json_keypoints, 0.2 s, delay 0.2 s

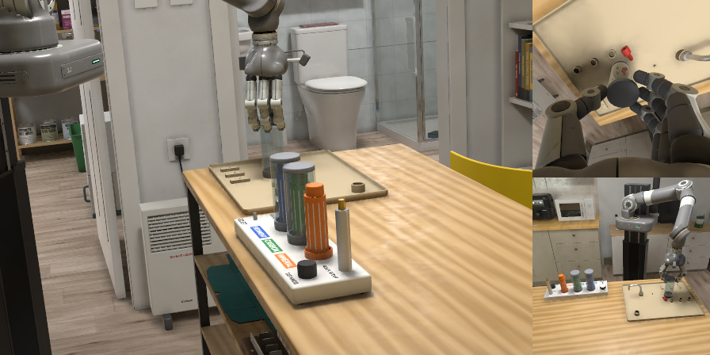R 456 395 142, 0 -1 -100, 1 -100 1, 50, tips 0 -35 175, 30 28 177, 0 38 179, -30 28 177. Base. Camera 951 -1618 534, -24 94 -25, 97 23 -7
{"arm": {"points": [456.1, 396.4, 262.3, 456.0, 429.7, 141.8, 456.7, 359.6, 142.8], "thumb": [0.0, -35.1, 175.2], "index": [30.3, 27.9, 177.0], "middle": [0.0, 38.3, 178.8], "ring": [-30.3, 27.6, 177.1]}, "base": [0.0, 0.0, 0.000]}

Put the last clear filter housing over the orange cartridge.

{"arm": {"points": [455.6, 396.3, 272.7, 455.4, 422.1, 152.3, 456.2, 367.0, 153.1], "thumb": [0.0, -25.2, 172.7], "index": [30.3, 26.2, 176.7], "middle": [0.0, 23.6, 175.7], "ring": [-30.3, 25.8, 176.9]}}
